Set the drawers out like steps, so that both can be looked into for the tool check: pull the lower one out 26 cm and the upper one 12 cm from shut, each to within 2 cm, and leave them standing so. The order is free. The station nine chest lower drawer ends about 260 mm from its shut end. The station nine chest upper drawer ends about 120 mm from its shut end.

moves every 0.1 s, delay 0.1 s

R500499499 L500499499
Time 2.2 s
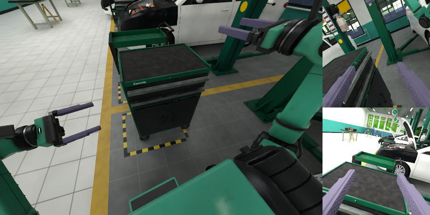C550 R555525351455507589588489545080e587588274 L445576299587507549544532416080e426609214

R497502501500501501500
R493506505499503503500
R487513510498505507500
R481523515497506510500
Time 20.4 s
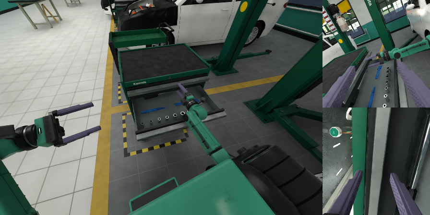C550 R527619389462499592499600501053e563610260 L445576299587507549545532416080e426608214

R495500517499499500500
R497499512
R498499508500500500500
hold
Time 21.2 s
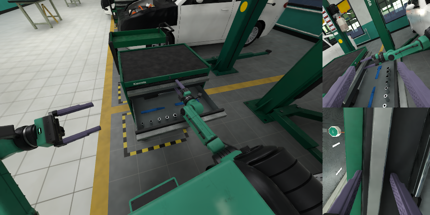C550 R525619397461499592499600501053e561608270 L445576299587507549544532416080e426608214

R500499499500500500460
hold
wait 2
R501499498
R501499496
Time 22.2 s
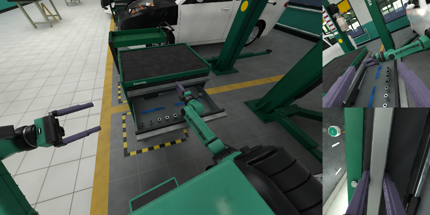C550 R525619395461500592500600500024e562608267 L445576298587507549544532416080e426608213

R504499483
R505499479
R507499474
R509499468
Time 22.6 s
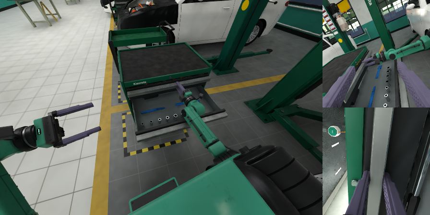C551 R526619392461500592500600500024e562608263 L445576297587507549544532416080e427608210

R510499465
R509499470
R507499479
R506499481
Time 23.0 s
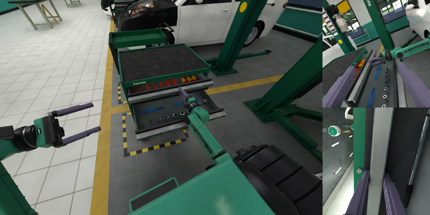C550 R529619382461500592500600500024e565610256 L445575299587507549544533417080e426609215

R506499480
R507499477
R506499478
R506499481
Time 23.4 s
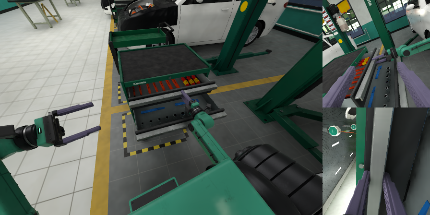C550 R532619373461500592500600500024e568609246 L445576299587507549544532416080e426608214

R504499487
R502499492
R501499495
hold
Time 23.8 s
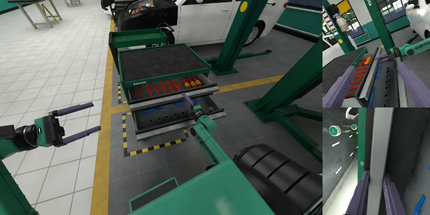C550 R533619368461500592500600500024e570608241 L445576299587507549544532416080e426608214

hold
R500499498501500501529
hold
hold
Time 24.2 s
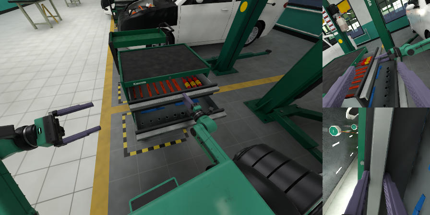C550 R533619368461500592500600500042e570608241 L445576299587507549544532416080e426608214

hold
hold
R502499496
R503498490
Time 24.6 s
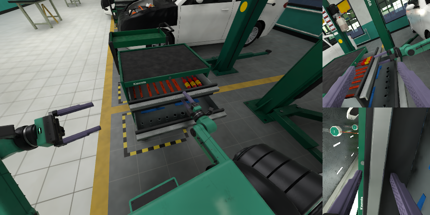C550 R533619368461499592499600501053e570608241 L445576299587507549544532416080e426608214

R505496482
R508495475500500500527
R510491469
R510485464
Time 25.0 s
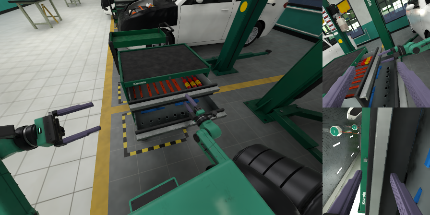C550 R536618359461499592499600500055e572605234 L445576299587507549544532416080e426608214

R509481467
R508480474
R505483482
R503487489
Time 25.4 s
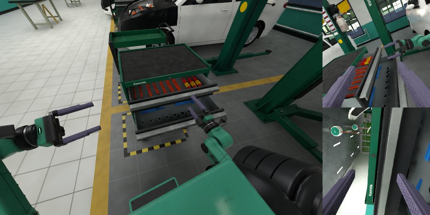C550 R540610346461499592500600500080e576597221 L445576299587507549544532416080e426609215

R502493494
hold
hold
hold
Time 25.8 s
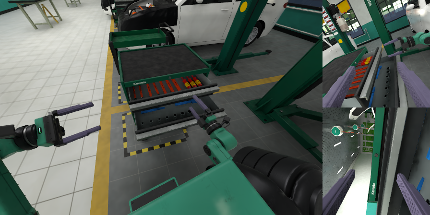C550 R540608344461499592499600501080e576595217 L445576299587507549544532416080e426608215

hold
R500499499
hold
hold
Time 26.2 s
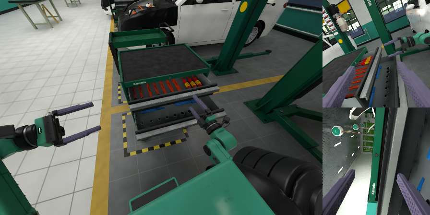C550 R540608344461499592499600501080e576595218 L445576299587507549544532416080e426608214

hold
hold
hold
hold
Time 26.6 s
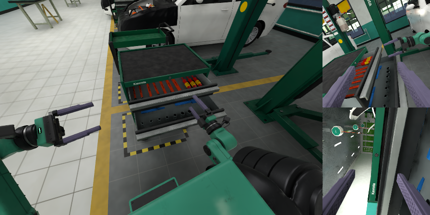C550 R540608344461499592499600501080e576595218 L445576299587507549544532416080e426608214

done
